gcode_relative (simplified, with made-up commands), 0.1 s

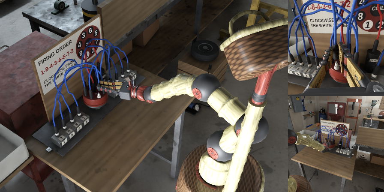R 688 -239 214, 99 -4 -12, -4 -100 0, 16. Base. Camera 52 938 1440, 23 -67 -70, -95 -32 0

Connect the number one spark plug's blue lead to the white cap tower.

G91 G1 X0.3 Y0.1 Z-0.5 A0.0 B0.0 C0.0 S0.4
